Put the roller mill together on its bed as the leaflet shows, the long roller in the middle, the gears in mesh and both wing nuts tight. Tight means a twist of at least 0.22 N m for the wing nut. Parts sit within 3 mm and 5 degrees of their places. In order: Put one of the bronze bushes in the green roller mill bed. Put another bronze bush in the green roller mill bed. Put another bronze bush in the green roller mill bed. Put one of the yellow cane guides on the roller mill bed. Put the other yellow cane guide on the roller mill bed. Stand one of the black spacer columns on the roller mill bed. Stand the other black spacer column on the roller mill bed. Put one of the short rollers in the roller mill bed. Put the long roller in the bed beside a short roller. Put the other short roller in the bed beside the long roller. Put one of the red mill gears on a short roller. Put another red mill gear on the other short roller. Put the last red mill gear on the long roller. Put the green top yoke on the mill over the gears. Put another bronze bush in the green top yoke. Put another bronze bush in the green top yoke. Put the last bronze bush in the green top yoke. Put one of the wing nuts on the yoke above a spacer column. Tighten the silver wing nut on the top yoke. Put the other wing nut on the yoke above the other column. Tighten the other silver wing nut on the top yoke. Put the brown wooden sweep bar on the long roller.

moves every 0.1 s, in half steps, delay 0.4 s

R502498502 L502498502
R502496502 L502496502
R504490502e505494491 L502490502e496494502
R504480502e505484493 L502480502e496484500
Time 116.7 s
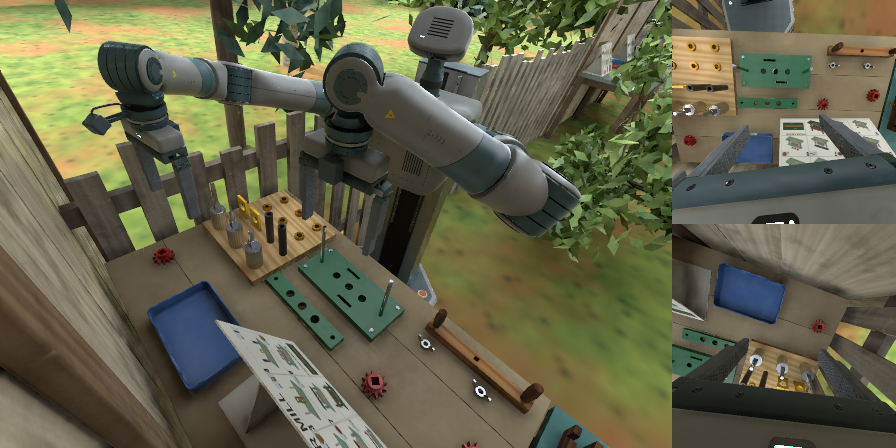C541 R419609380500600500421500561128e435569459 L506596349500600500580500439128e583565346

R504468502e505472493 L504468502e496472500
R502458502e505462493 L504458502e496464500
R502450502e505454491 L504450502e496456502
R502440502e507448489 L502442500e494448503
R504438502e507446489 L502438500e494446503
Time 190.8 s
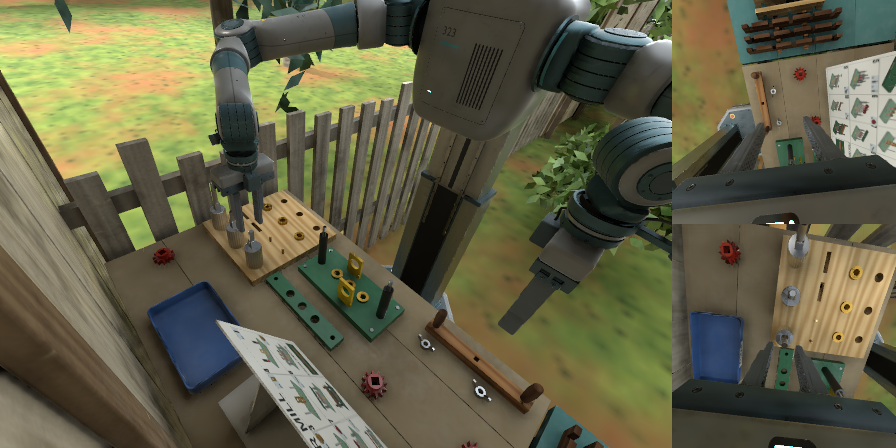C541 R455636392500600501574500568040e440551474 L578599313500600500426500432070e662530300

R500526502
hold
R502500502
R502498502500500500460
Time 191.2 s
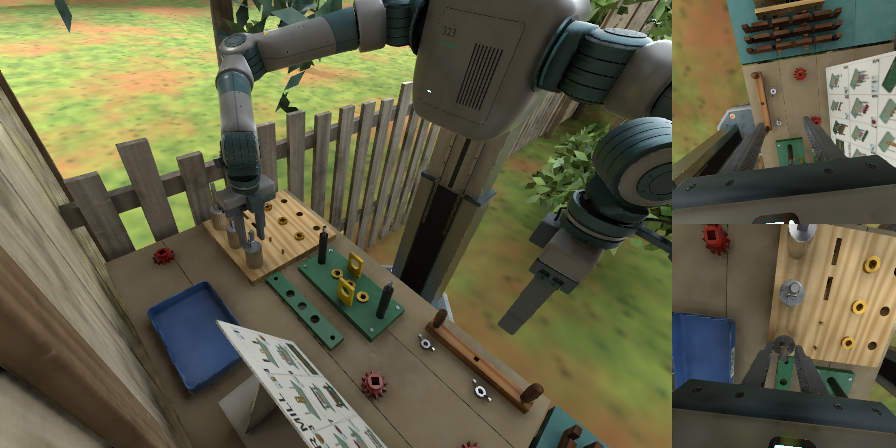C541 R455650392500600500574500568040e442558472 L577599313500600500426500432070e662530300

hold
hold
hold
R502494502
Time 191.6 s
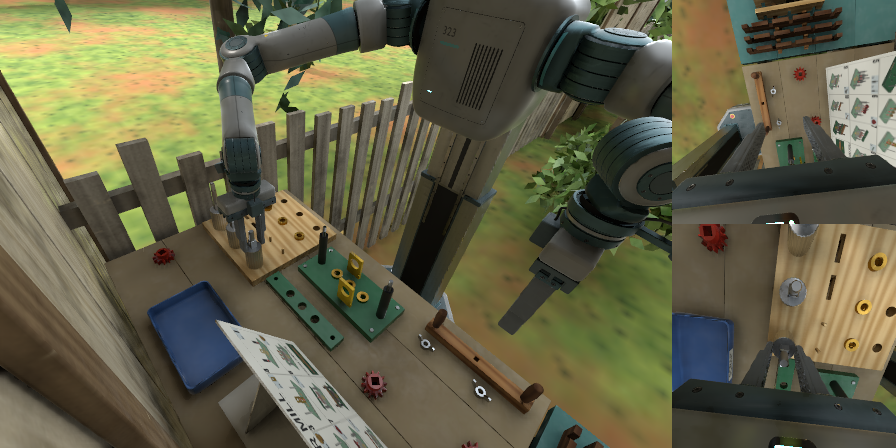C541 R455651392500600500574500568025e442558472 L578599313500600500426500432070e662530300

R502472502
R506446501
R535428490500496500500
R571426480500494500500
R602438470500490500500
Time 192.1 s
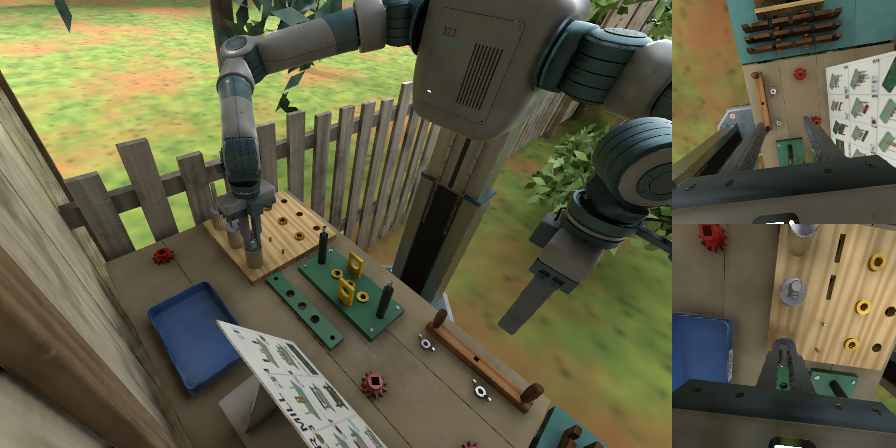C541 R455651392500600500574500568016e442558472 L577599313500600500426500432070e662530300

R613450463500488500500
R619458464500488498500
R619460464498488498500
R619458466498488500500e526492416
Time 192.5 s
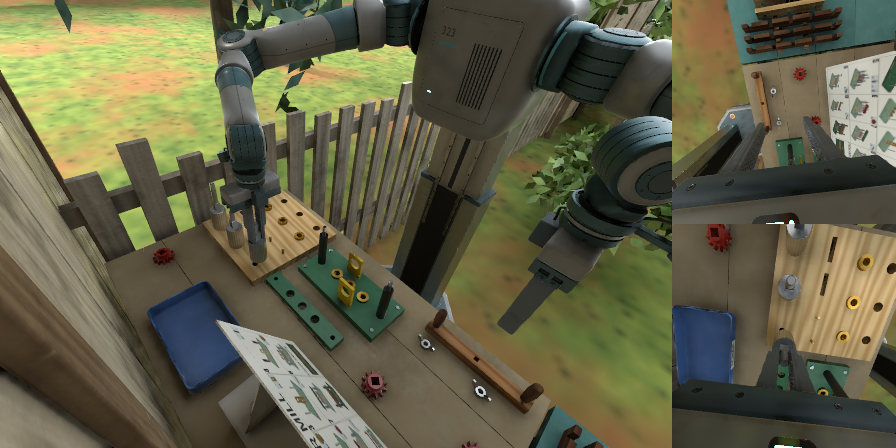C541 R461642390500600500573500569016e441554471 L577599313500600500426500432070e662530300

R619460466500488500500e531490411
R619460466500488500500e535490410
R619460466500488498500e541492408
R619460464498488500500
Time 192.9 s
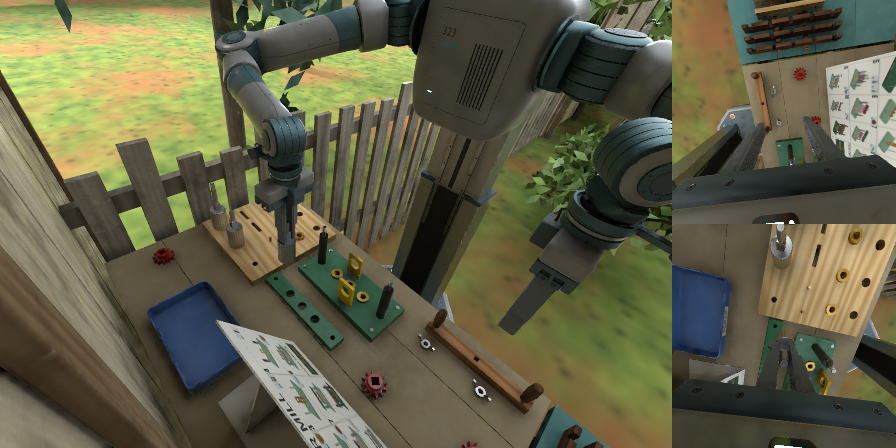C541 R484633382500600500567500575016e445553455 L578599313500600501426500432070e662530300

R617460466498488500500
R619466466500488500500
R612480469500488498500
R583516478
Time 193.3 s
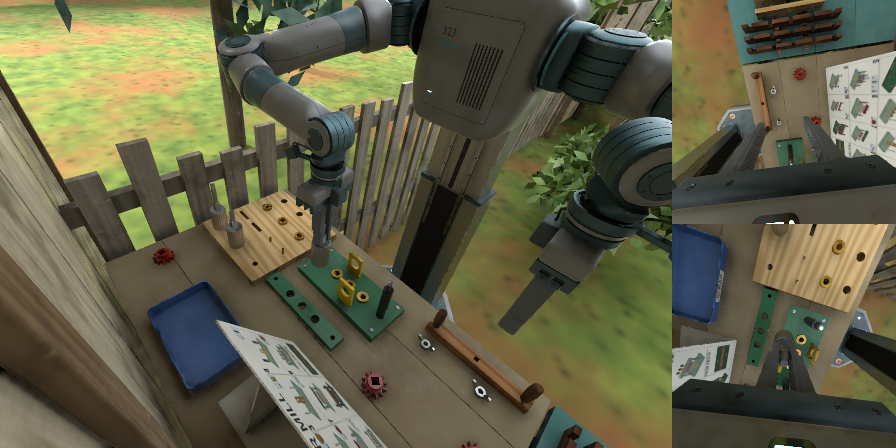C541 R503628376500600500561500579016e450552442 L578599313500600500426500432070e662530300

R548554488
R516576498
R504578502
R499568506
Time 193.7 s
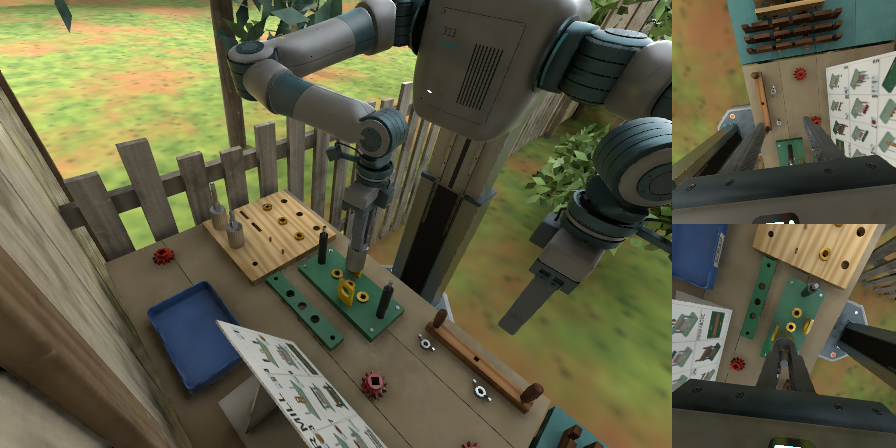C541 R524622369500600501555500583016e461551425 L578599313500600500426500432070e662530300

R502554504
R500532502
hold
hold
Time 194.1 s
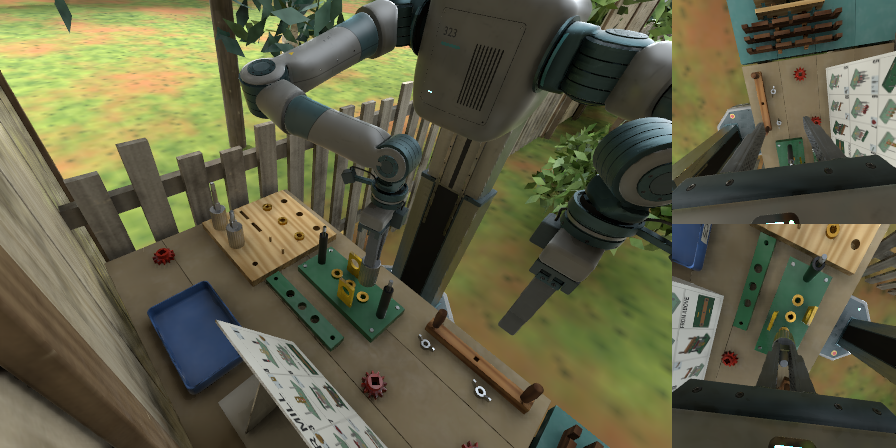C541 R530636367500600500554500584016e466561423 L577599313500600500426500432070e661530300

hold
hold
R500494504
R500496504
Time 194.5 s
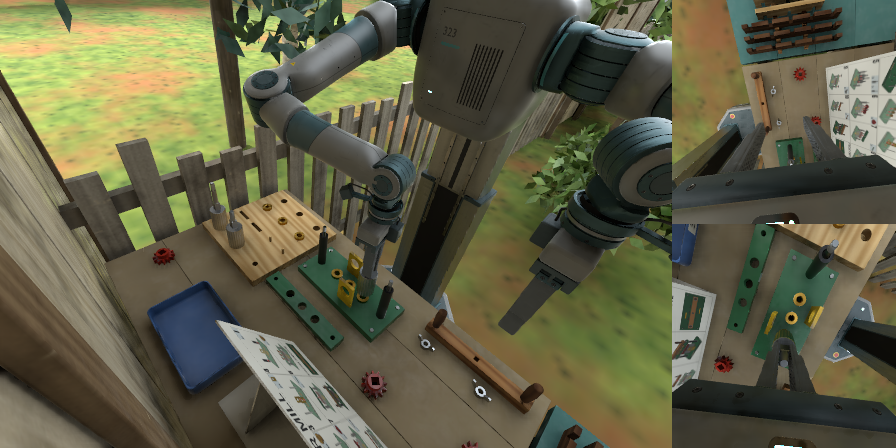C541 R530642367500600500554500584016e467564423 L578599313500600500426500432070e662530300

R500502504
R500506504
R502508504
R502508502
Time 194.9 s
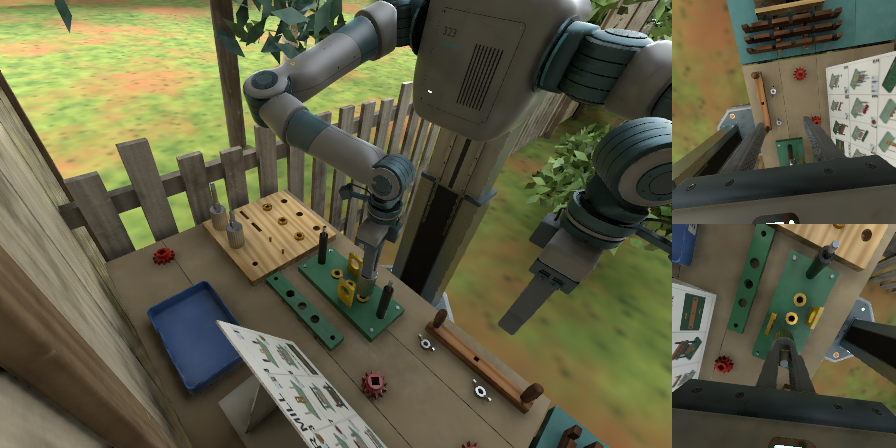C541 R530642367500600500554500584016e467564423 L577599313500600500426500432070e662530300

R502508502
R500508502
R500508504
R500508504
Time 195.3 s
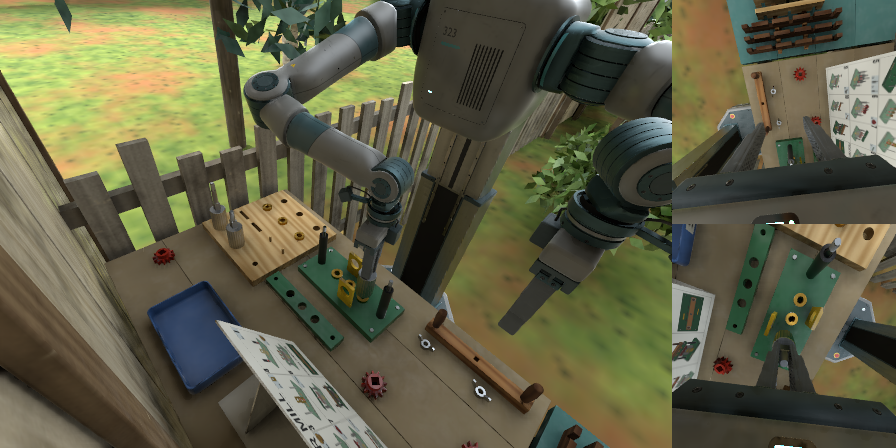C541 R530645367500600500554500584016e467565424 L578599313500600500426500432070e662530300

R502508504
R502508502
R502508502
R500506502
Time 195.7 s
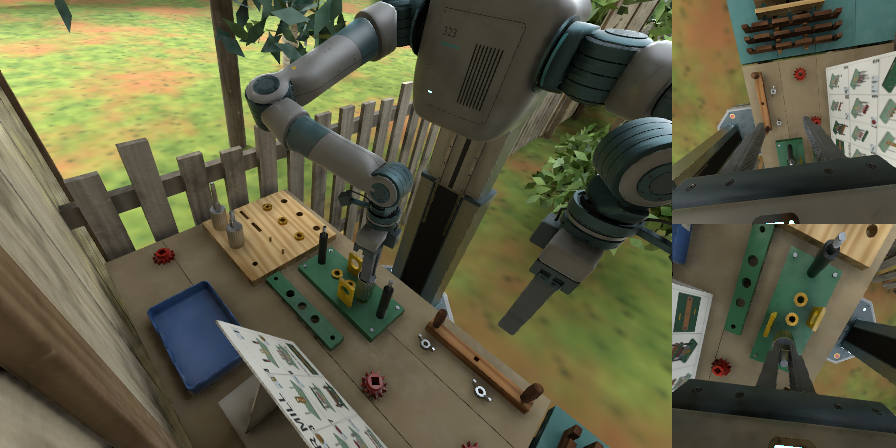C541 R530647367500600500554500584016e468566424 L578599313500600500426500432070e662530300

hold
hold
R500500504500500502515
R500500504500500502514
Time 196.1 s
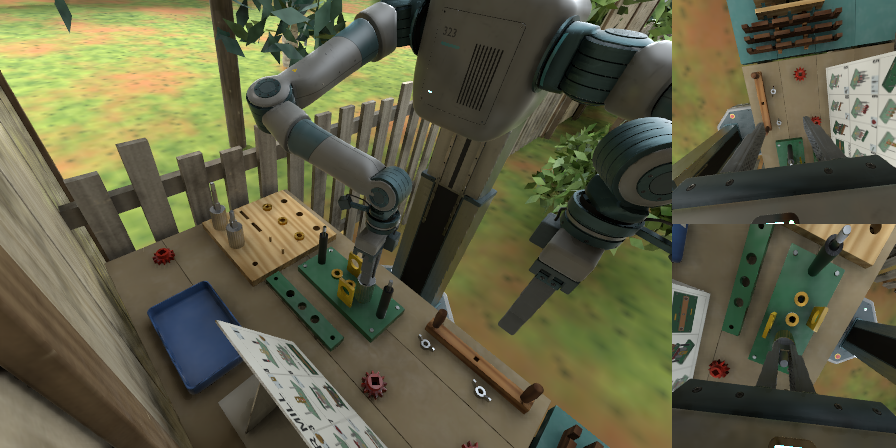C541 R530649367500600500554500584016e468567424 L578599313500600500426500432070e662530300

hold
hold
hold
R500476502
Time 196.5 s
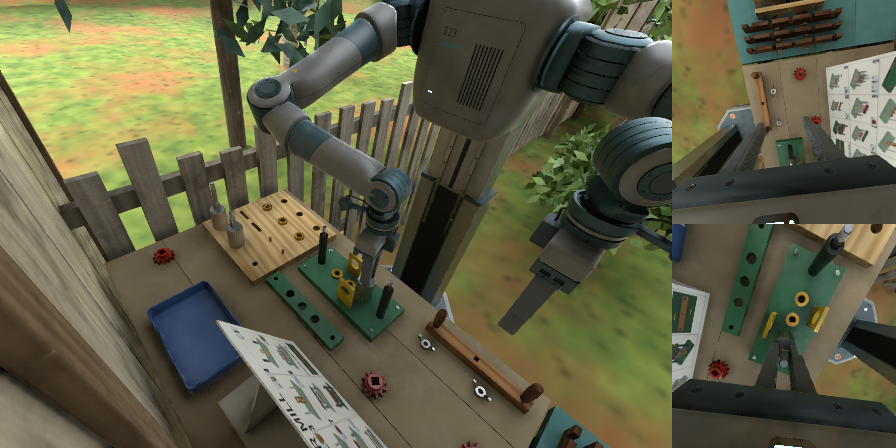C541 R530650367500600500554500584030e468568424 L578599313500600500426500432070e662530300

R500448502500500500510
R493414505
R484396512
R454412531500502500500
R420446549500506498500
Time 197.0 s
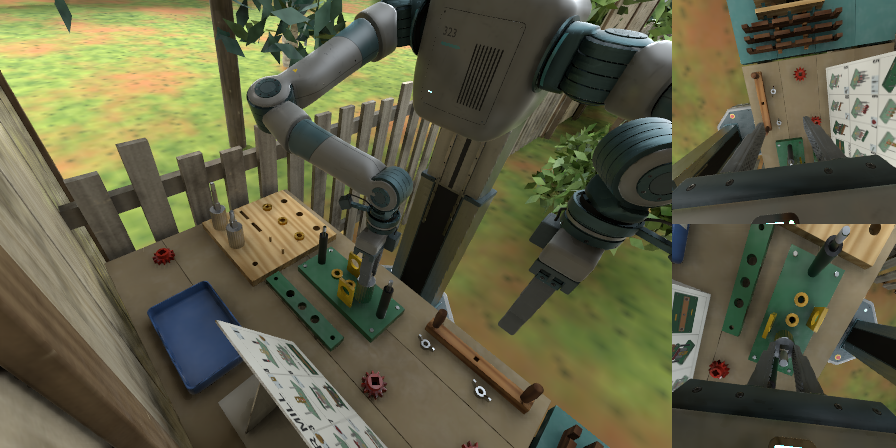C541 R530648367499600500554500584032e468567424 L578599313500600500426500432070e661530300

R394474564500508498500
R383482567500508500500
R383484569500508500500
R385486567502508500500e443470604
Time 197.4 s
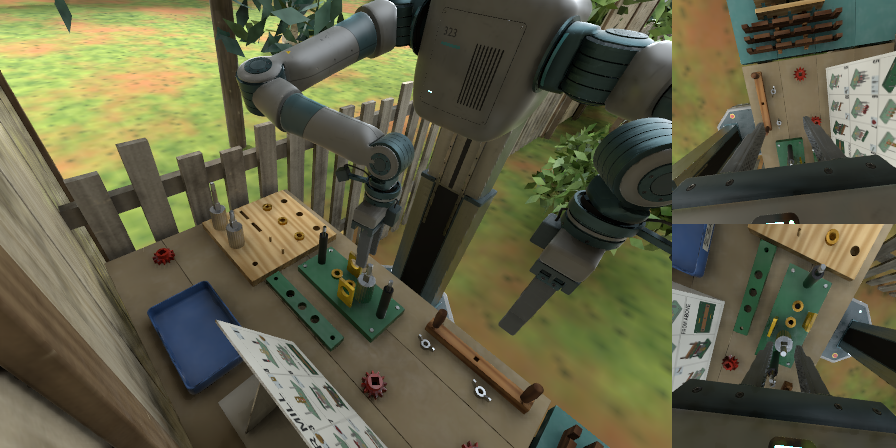C541 R523631371499600500555500583040e460556428 L578599313500600501426500432070e661530300

R385486567502508500500
R385484567502508500500
R385484567500508500500
R385484569500508500500
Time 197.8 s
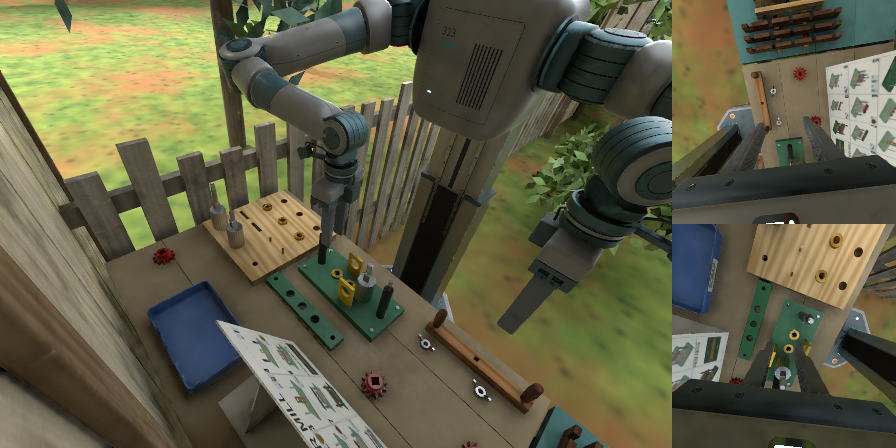C541 R504629382500600499559500581040e450553443 L577599313500600500426500432070e661530300

R383484569500508500500
R383484567500508502500
R384484565500508502500e489474593
R385484567500508502500e493474590
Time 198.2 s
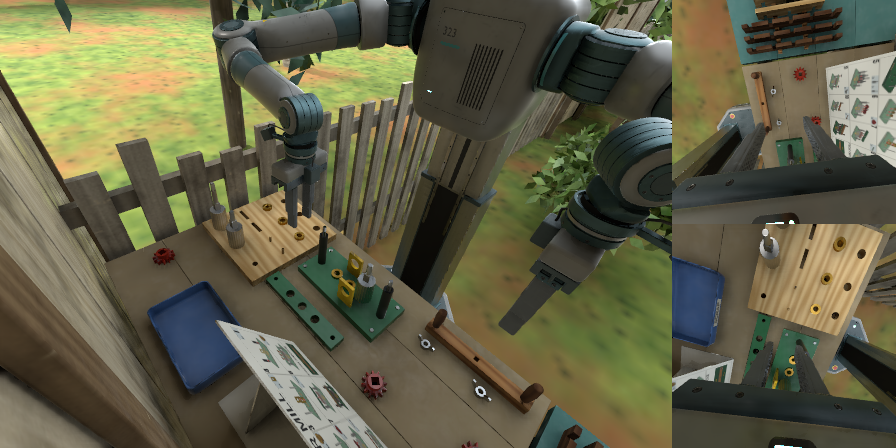C541 R481626395500600500563500577040e440547469 L578599313500600501426500432070e662530300

R385484567502508500500e496474586
R385486569500508500500e500480581
R385486567500508500500
R385484567500508502500
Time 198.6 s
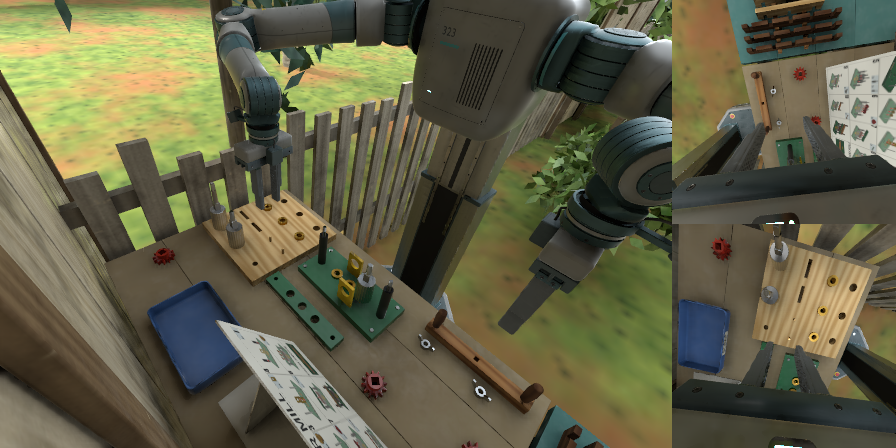C541 R460623407500600500567500574040e438543488 L577599313500600500426500432070e662530300

R388484565500508502500
R390486563500508502500
R413500550
R446518534502504500500
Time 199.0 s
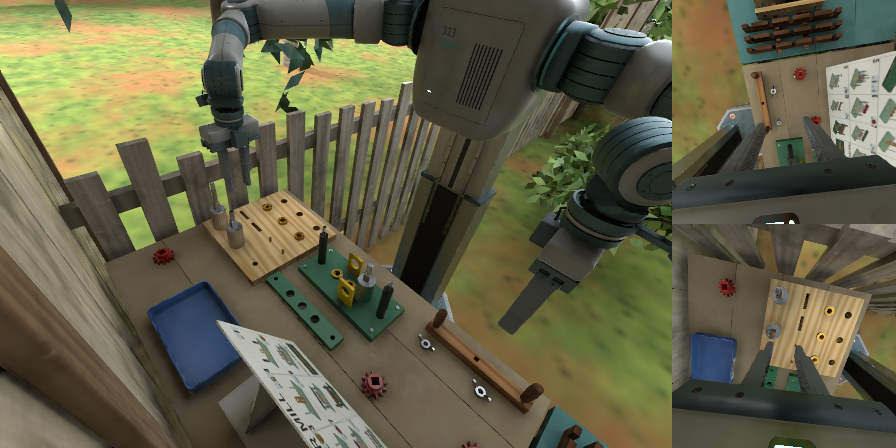C541 R439621419501600500571500571040e438539503 L577599313500600500426500432070e662530300

R476522515
hold
R500502502500500502500
hold
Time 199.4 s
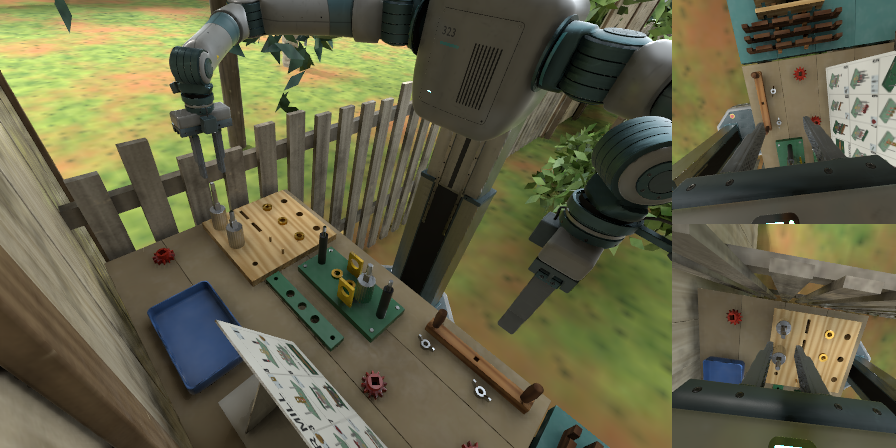C541 R423620428500600499573500568040e439538510 L577599313500600500426500432070e662530300

hold
hold
hold
hold
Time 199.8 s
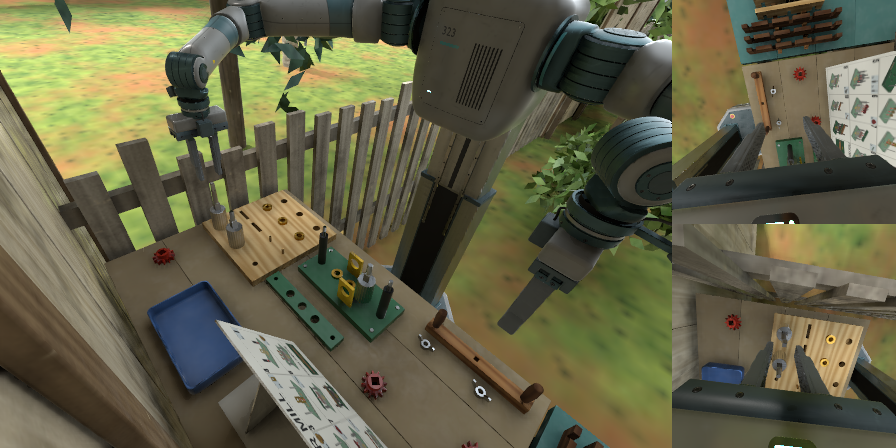C541 R421623429500600500573500568040e439539511 L577599313500600500426500432070e662530300

R502498498
hold
R502498500
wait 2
R502524502
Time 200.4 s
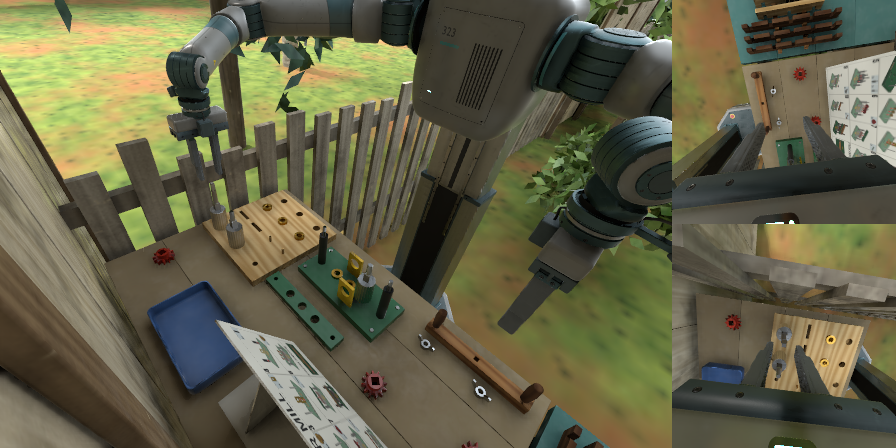C541 R421623428500600500573500568040e439539510 L577599313500600500426500432070e662530300

R502552502500502500500
R502582502e500528482
R502594502e502536482
R502598502e503542478
R502594502e505544478
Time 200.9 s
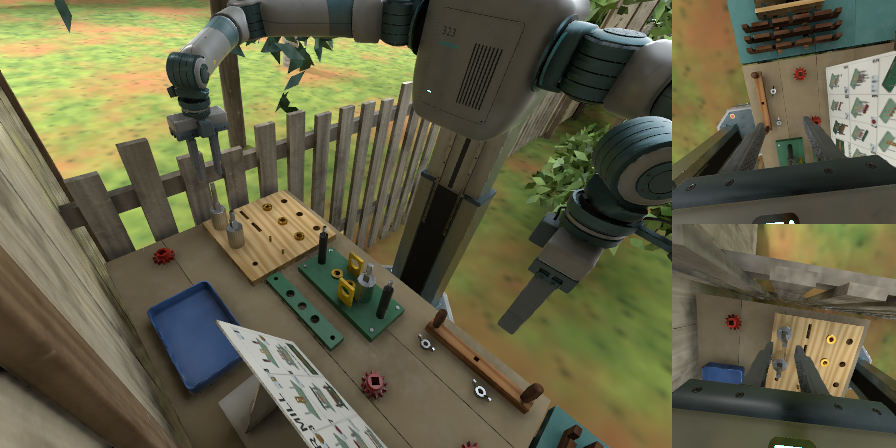C541 R421625428500600500574500568040e439541510 L577599313500600500426500432070e662530300

R502574502
R502550502
R502526502
hold
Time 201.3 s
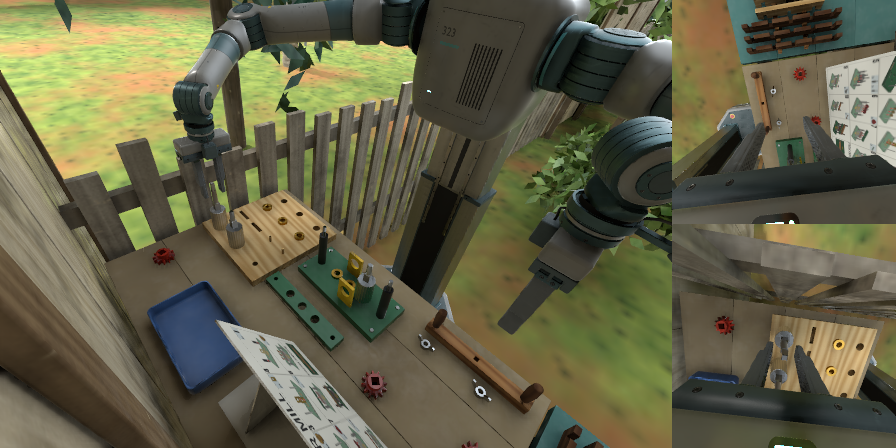C541 R421640428500600500574499567040e440546507 L577599313500600500426500432070e662530300

hold
R502496500500500500460
hold
hold
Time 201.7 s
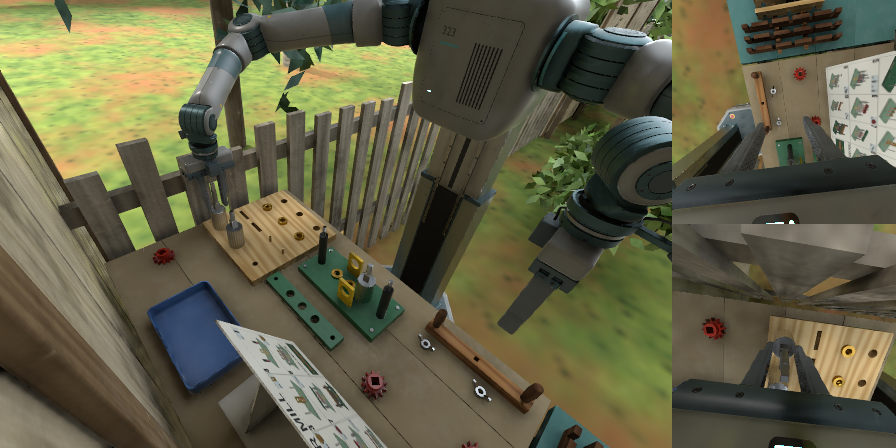C541 R421651429500600500574500567040e440551505 L577599313500600500426500432070e662530300

hold
R500492500
R502468500
R508442499
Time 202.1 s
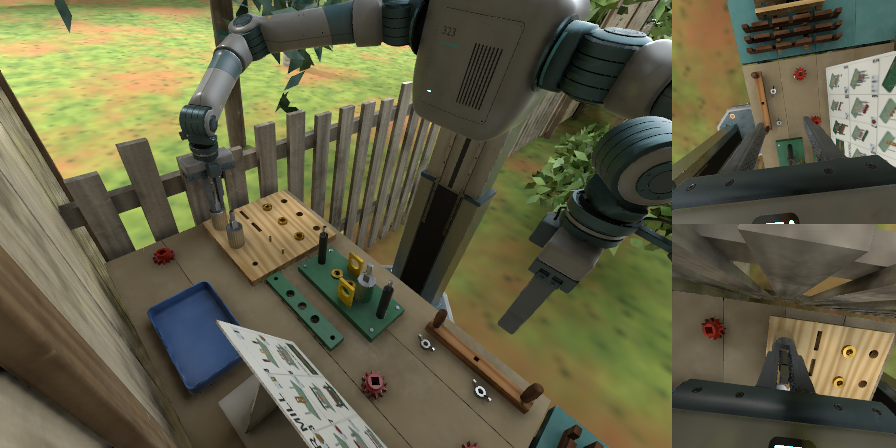C541 R421651429500600500574500567016e440551505 L577599313500600500426500432070e662530300

R541424495498500502500
R582424492
R611434483
R622442476
R623450466
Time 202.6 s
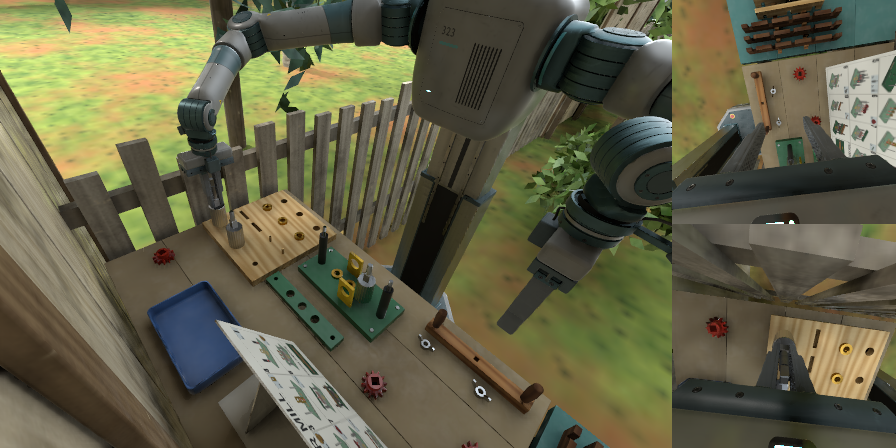C541 R422646428500600500574500567016e440549506 L577599313500600500426500432070e662530300

R622452460e492492451
R622452454e489490436
R621450450
R618450444
